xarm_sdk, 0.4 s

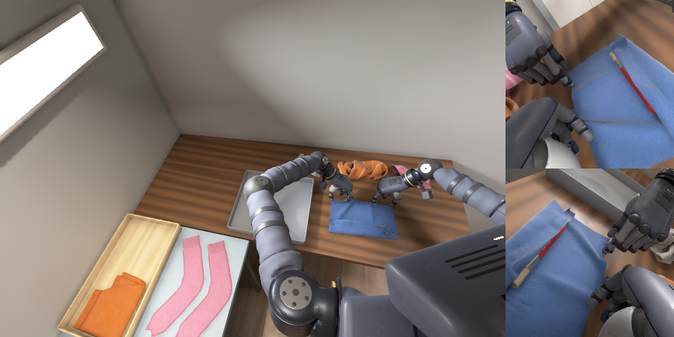R 559 -75 25, -14 -1 -99, 3 100 -2, 25, tips 15 19 124, 15 75 126, 6 44 74, -10 40 66, -21 39 60. L 555 95 24, -14 1 -99, -3 100 2, 25, tips 15 -19 124, 15 -74 126, 7 -44 75, -10 -40 66, -21 -39 60. Base. Camera -27 213 972, 58 24 -78, 21 -97 -14
right.set_servo_cartesian([558.5, -75.1, 24.8, -179.0, -8.1, 178.2])
right.set_gripper_position(220)
right.move_thumb(14.8, 19.4, 124.4)
right.move_index(15.2, 74.9, 125.7)
right.move_middle(5.9, 43.6, 74.3)
right.move_ring(-9.9, 40.1, 65.8)
right.move_little(-20.9, 39.3, 59.5)
left.set_servo_cartesian([555.4, 95.0, 24.2, 179.1, -8.3, -178.2])
left.set_gripper_position(220)
left.move_thumb(14.5, -19.1, 124.4)
left.move_index(15.2, -74.0, 125.6)
left.move_middle(6.6, -43.8, 74.6)
left.move_ring(-9.9, -40.2, 66.0)
left.move_little(-21.5, -38.9, 59.8)
base.move(0.0, 0.0, 0.0)

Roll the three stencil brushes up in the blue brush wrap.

right.set_servo_cartesian([558.6, -75.0, 17.9, -179.0, -8.1, 178.2])
right.set_gripper_position(221)
right.move_thumb(14.9, 19.2, 124.4)
right.move_index(15.2, 75.0, 125.6)
right.move_middle(5.6, 43.6, 73.7)
right.move_ring(-10.0, 40.1, 65.8)
right.move_little(-20.6, 39.3, 59.7)
left.set_servo_cartesian([555.4, 88.5, 17.5, 179.1, -8.3, -178.2])
left.set_gripper_position(221)
left.move_thumb(14.6, -18.9, 124.4)
left.move_index(15.2, -74.1, 125.6)
left.move_ring(-10.1, -40.2, 65.7)
left.move_little(-20.9, -38.9, 60.0)
